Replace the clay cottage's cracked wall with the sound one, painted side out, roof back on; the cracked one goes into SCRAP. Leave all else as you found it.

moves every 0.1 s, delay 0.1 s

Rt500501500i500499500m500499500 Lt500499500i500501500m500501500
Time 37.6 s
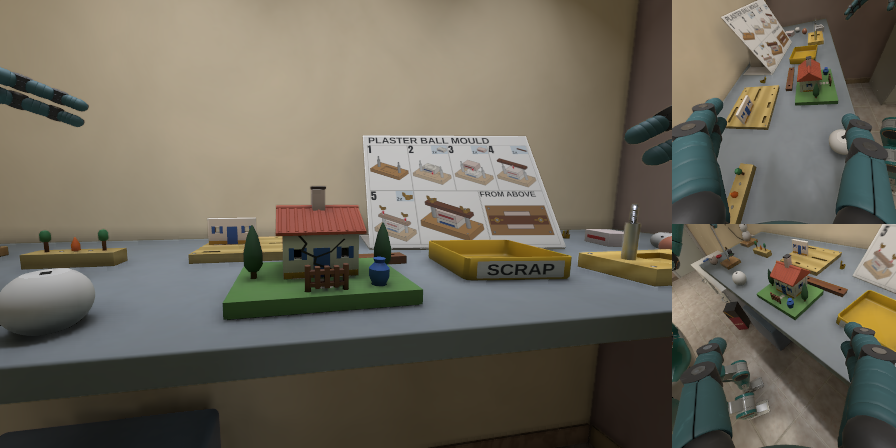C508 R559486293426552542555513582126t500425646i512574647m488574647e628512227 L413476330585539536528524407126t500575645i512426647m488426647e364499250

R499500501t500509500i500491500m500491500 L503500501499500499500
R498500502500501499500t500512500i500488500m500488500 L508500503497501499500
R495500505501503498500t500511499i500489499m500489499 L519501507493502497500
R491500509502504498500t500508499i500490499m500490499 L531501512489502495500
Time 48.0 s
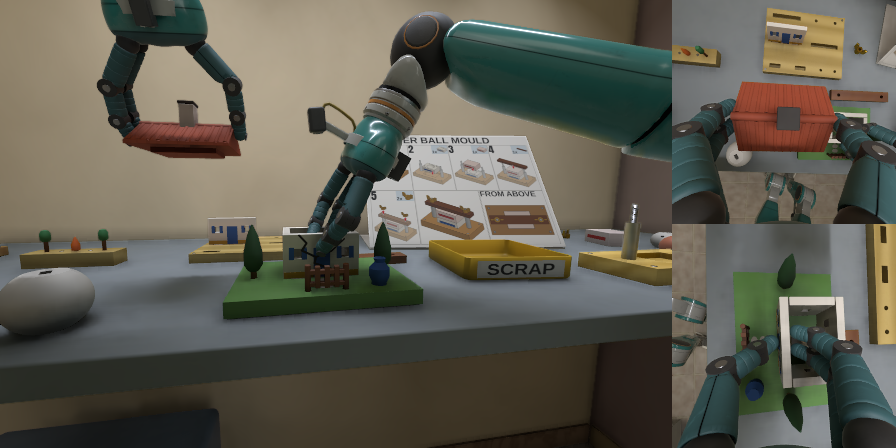C508 R498514331453588505484485598009t500487646i512513647m488513647e582489289 L454480335496588547598495517102t500561646i512442647m488441647e385446291

Rt500505500i500495500m500495500
Rt500500499i500500499m500497500
R500500500t500510495i500491496m500493496
Rt500519490i500484493m500486493
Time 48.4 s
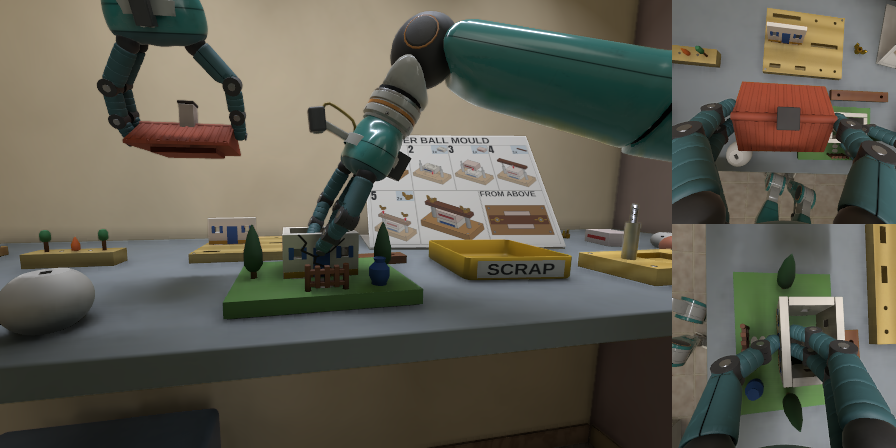C508 R498514331453588505484485598006t500488646i512512647m488510647e582489289 L454480335496588547598495517102t500561646i512442647m488441647e385446291

R500499500t500526485i500479490m500481490
R500495500
R500490500500501500500
R500485499501502500500
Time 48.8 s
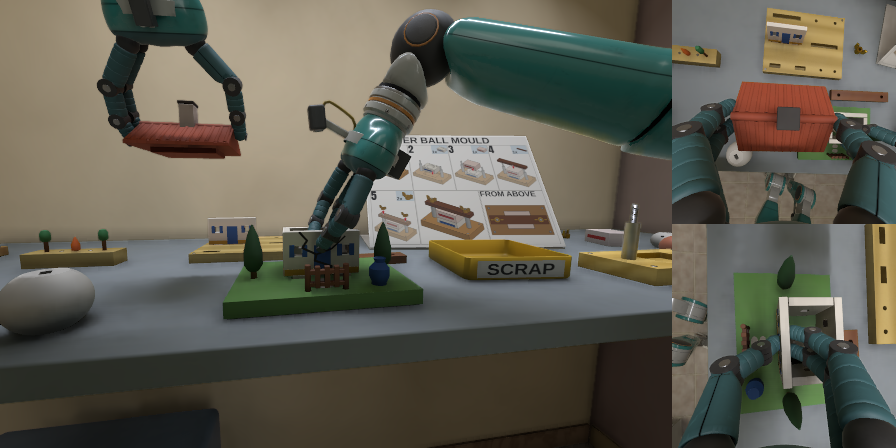C508 R498512331453588506484486598003t500490645i512511646m488510646e581488289 L454480335496588547598495517102t500561646i512442647m488441647e385446291

R500481498502504499500
R501473496503508498500
R501465494505512497500
R501460494507515495500
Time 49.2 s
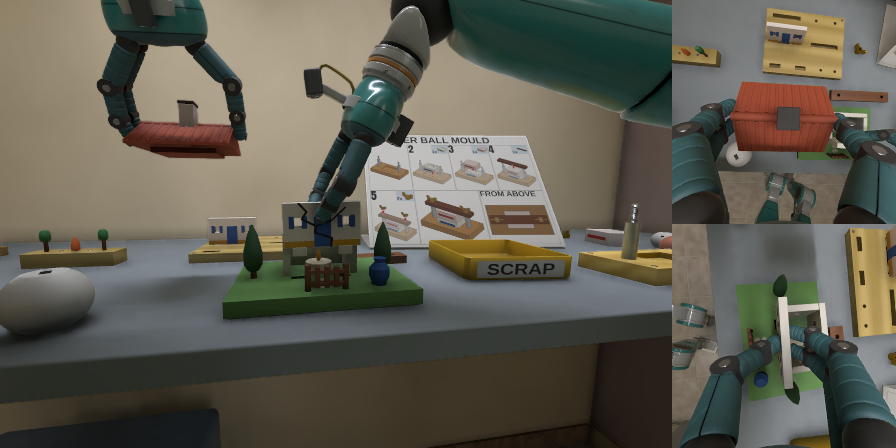C506 R499500333457589515495481598003t500490645i512511646m488510646e583481294 L455479338496588547598495517102t500561646i512442647m488441647e386445294

R501458496507516495500
R506463500507516496500
R513474503507516496500
R524486508508516495500
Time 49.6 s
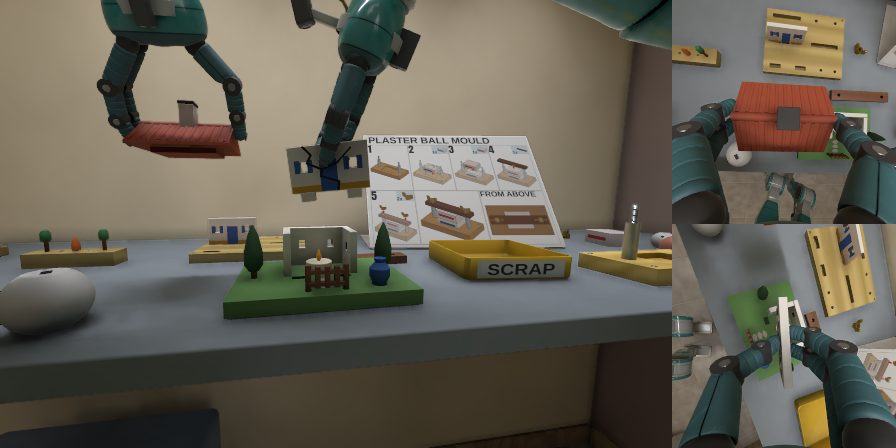C508 R501485330469589534517470594003t500490645i512511646m488510646e581469291 L454480335496588547598495517102t500561646i512442647m488441647e386446291

R533497513508516495500
R538504516507516496500
R539507516507516496500e522498491
R539507516507516495500
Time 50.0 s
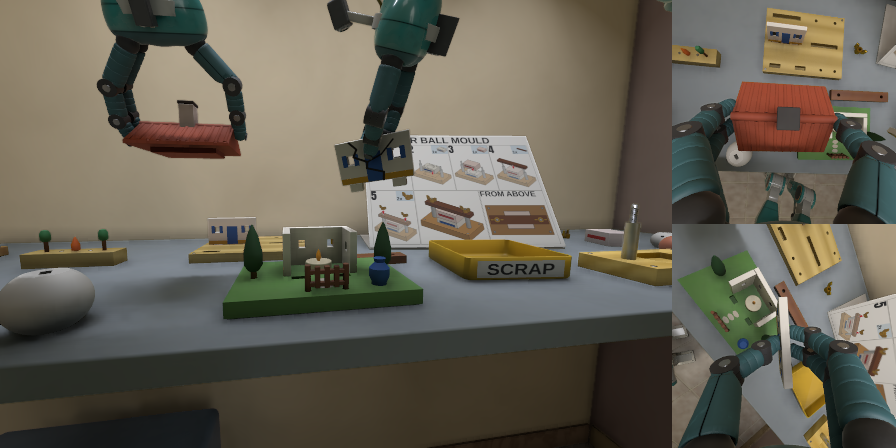C508 R517486337485586549536459584003t500490645i512511646m488510646e589468288 L454480335496588547598495517102t500561646i512442647m488441647e385446291

R540507516507516495500
R539507517507516496500
R540507517508517496500
R540507517508517495500
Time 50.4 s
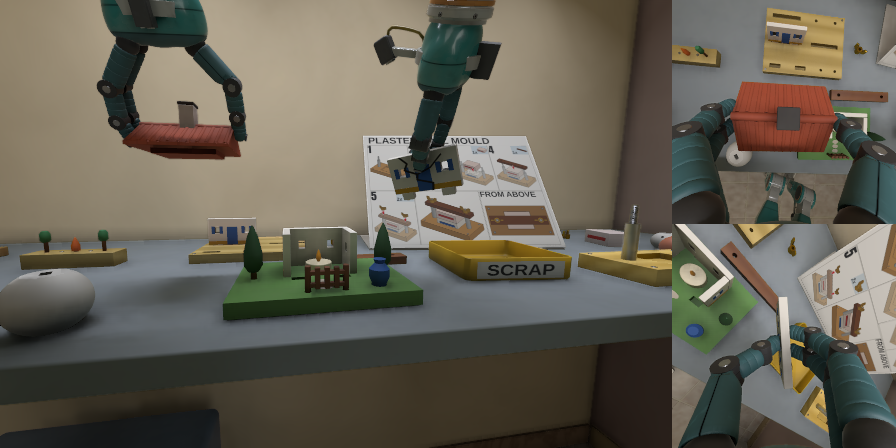C506 R536488347505580559552447567003t500490645i512511646m488510646e598468288 L455480338496588547598495517102t500561646i512442647m488441647e386445294

R539507517507516495500
R539507517507516496500
R539507517507516496500e510502494
R537511516507516495500e508503495
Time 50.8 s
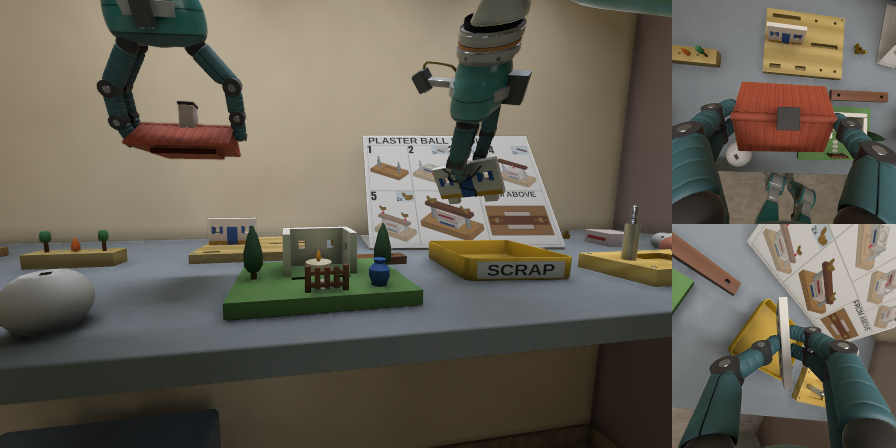C506 R554491355525573564562437548003t500490645i512511646m488510646e603470285 L455480338496588547598495517102t500561646i512442647m488441647e386445294

R534515514508516495500e504507497
R528520511507516496500e501511499
R521523509506514497500
R513519506505509497500
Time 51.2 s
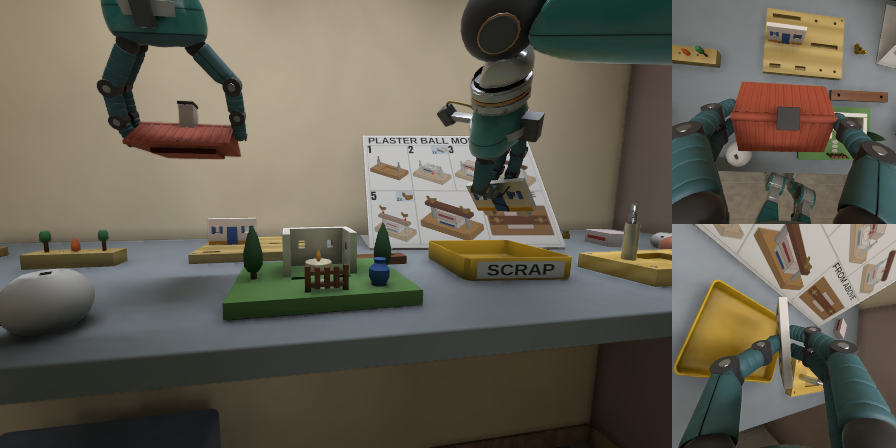C508 R566500356544564563566429526003t500490645i512511646m488510646e602475281 L454480335496588547598495517102t500561646i512442647m488441647e385446291

R508513502503506498500
R504506500
hold
hold
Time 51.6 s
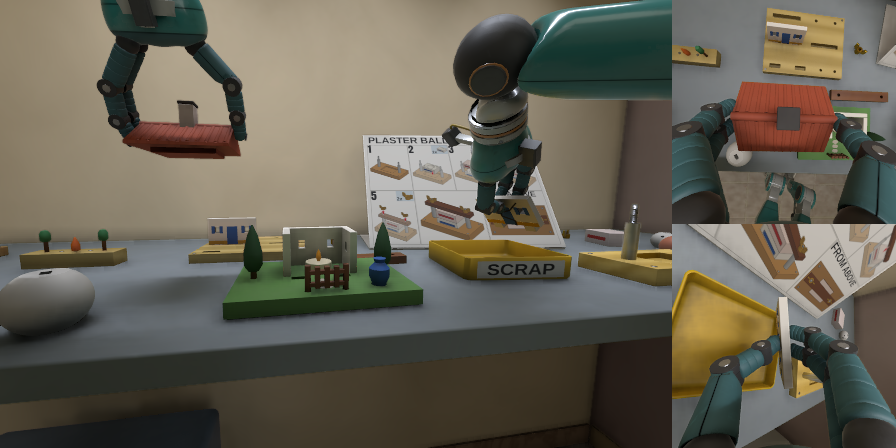C508 R569503357549562562566427521003t500490645i512511646m488510646e602477281 L454480335496588547598495517102t500561646i512442647m488441647e385446291

hold
R501506501501500500500
R502513502t500524487
R503521502501501500500
R503524502
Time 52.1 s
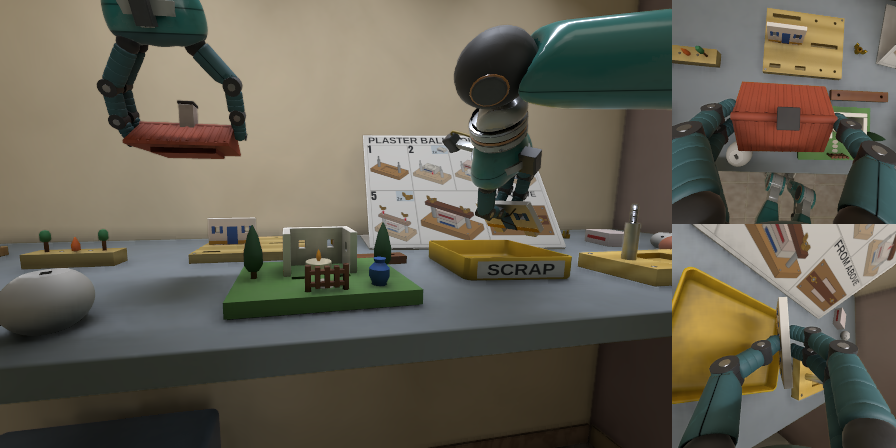C508 R570507357549561562566427520003t500490645i512511646m488510646e602480280 L454480335496588547598495517102t500561646i512442647m488442647e385446291

R502522501e502509497
R501517500e502506498
R501511500e502505498
R500508500e501504499
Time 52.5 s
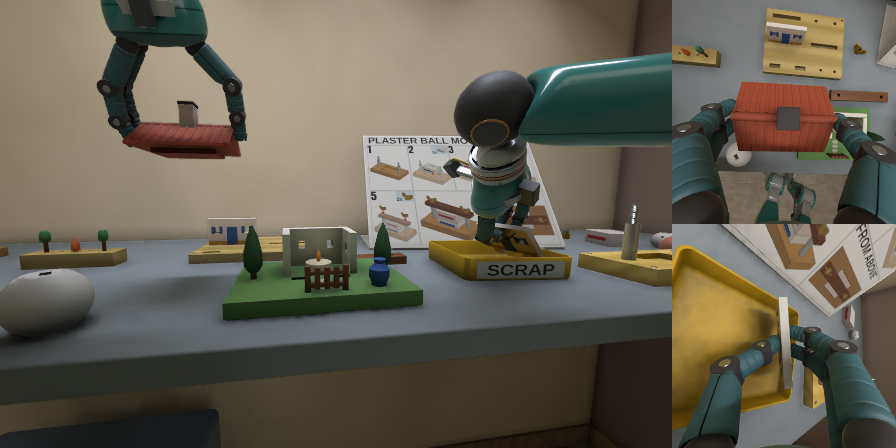C506 R571516361549561562566427519003t500490645i512511646m488510646e604483283 L455480338496588547598495517102t500561646i512442647m488441647e386445294

R500503500
hold
R500500500
hold
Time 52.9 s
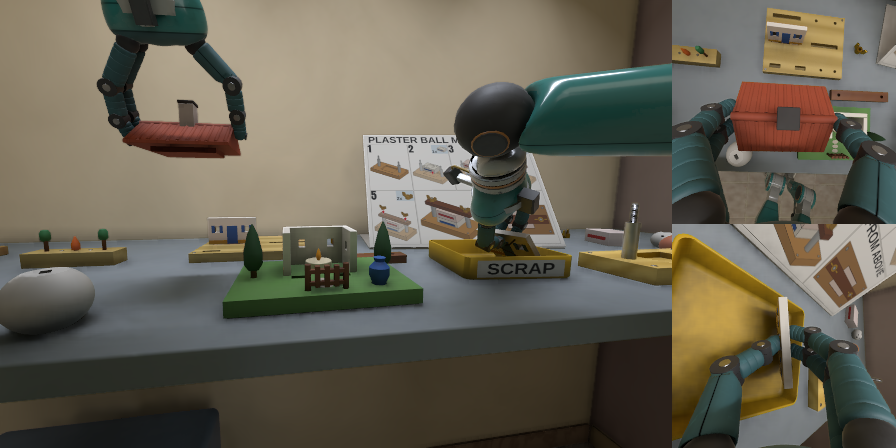C508 R571517358549561562566427519003t500490645i512511646m488510646e603484280 L454480335496588547598495517102t500561646i512442647m488442647e385446291

Rt500518491i500485493m500485493
R499500499t500506497i500495498m500495498
R497501499t500499500i500501500m500501500
R496501498t500498500i500502500m500502500
R497501498t500498500i500503500m500503500
R497501499t500497500i500504500m500504500
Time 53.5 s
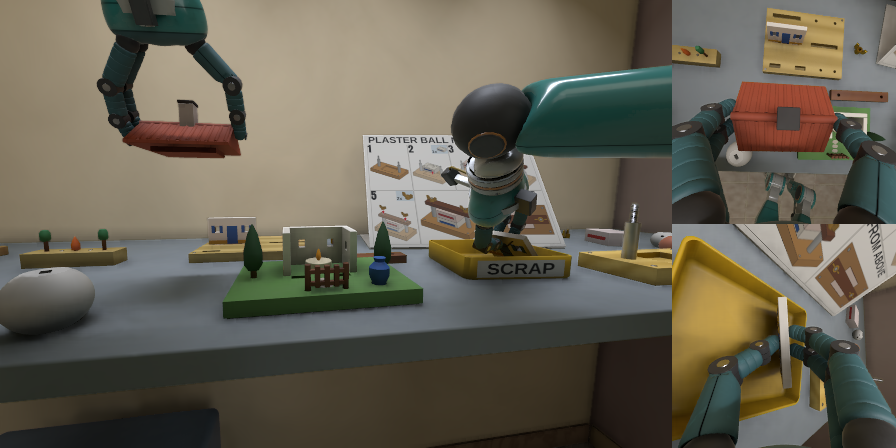C508 R569518357549561562566427519008t500487645i512513647m488512646e602484280 L454480335496588547598495517102t500561646i512442647m488441647e385446291

R496501499t500488500i500511500m500511500
R496500498m500511500
R495498498
R492495497
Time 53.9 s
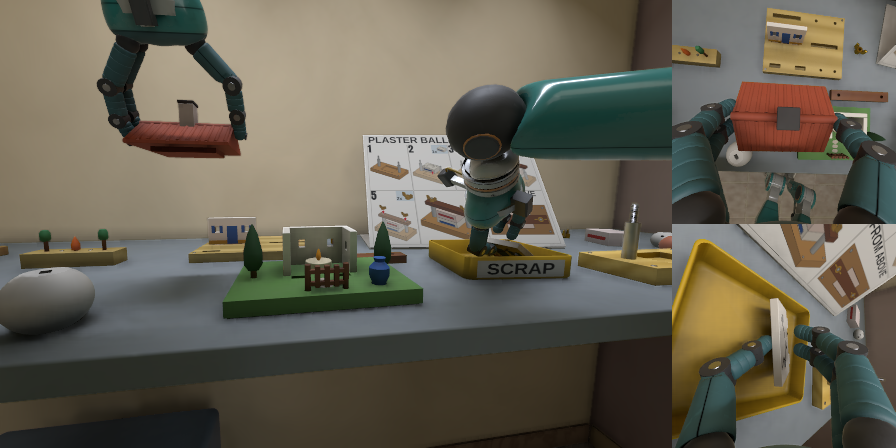C508 R568518357549561562566427519029t500476645i512522646m488522646e601485281 L454480335496588547598495517102t500561646i512442647m488441647e385446291

R489491496
R490487496
R492484497
R495477498
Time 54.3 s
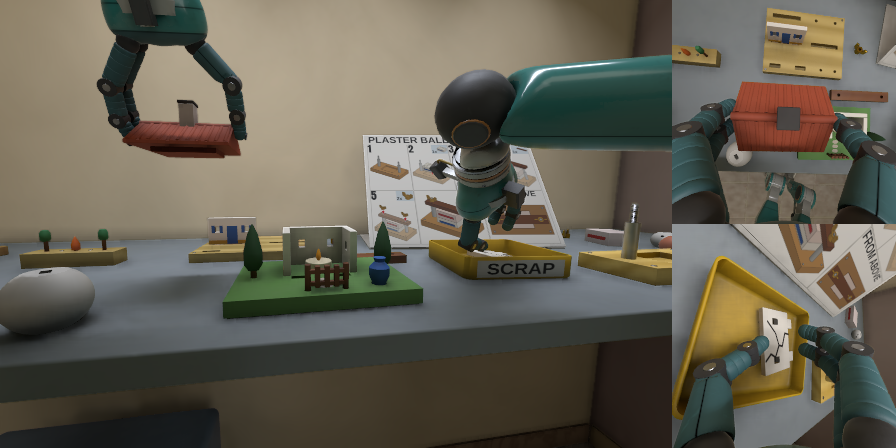C508 R564514356549561562566427519032t500475645i512524647m488524646e598483282 L454480335496588547598495517102t500561646i512442647m488441647e385446291

R497471499500499501500e500483502
R500470499498495503500e507479498
R502472500495490505500
R503477501493487507500
